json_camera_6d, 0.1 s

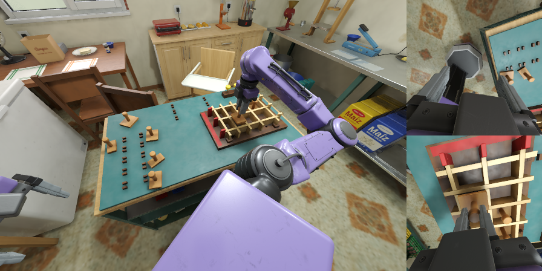R 172 -120 618, 0 62 79, -35 -74 58, 22. L -321 167 262, 0 62 78, 16 -77 61, 94. Base. Head -52 52. Camera 560, 0 -62 -78
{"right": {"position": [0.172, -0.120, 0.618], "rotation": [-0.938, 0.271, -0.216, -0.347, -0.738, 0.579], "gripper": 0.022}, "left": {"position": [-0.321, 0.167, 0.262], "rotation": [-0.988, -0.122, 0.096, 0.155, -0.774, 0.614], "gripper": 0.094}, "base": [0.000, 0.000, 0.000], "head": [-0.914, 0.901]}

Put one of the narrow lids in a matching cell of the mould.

{"right": {"position": [0.175, -0.118, 0.619], "rotation": [-0.938, 0.273, -0.214, -0.347, -0.736, 0.582], "gripper": 0.000}, "left": {"position": [-0.321, 0.167, 0.263], "rotation": [-0.988, -0.122, 0.096, 0.155, -0.774, 0.614], "gripper": 0.094}, "base": [0.000, 0.000, 0.000], "head": [-0.913, 0.900]}
